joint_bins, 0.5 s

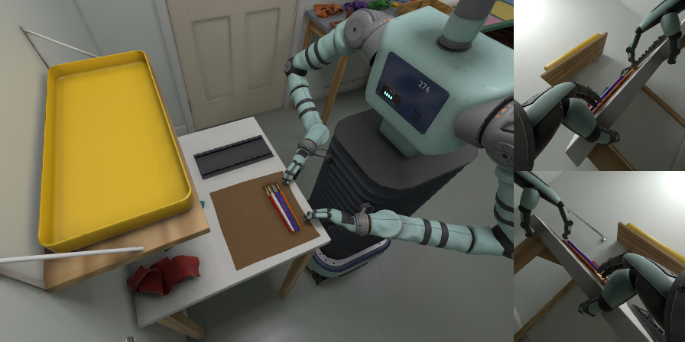R joints 25 47 -79 120 -51 -60 118, 357 -59 -6, 61 36 -71, 61 36 71, 60, tips 13 3 105, 18 76 105, 3 76 105. L joints -12 31 -33 120 -55 -10 74, 359 105 -6, 61 -35 -71, -61 35 -71, 60, tips 13 -3 104, 18 -76 105, 3 -76 105. Torso joints 227. Base. Camera 676 338 709, -26 -54 -80, -92 40 3

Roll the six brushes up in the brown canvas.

130 126 129 123 127 131 130 191 128 128 128 128 128 128 128 128 128 133 128 128 124 130 128 128 189 128 128 128 128 128 128 128 128 128 128 128 128 128
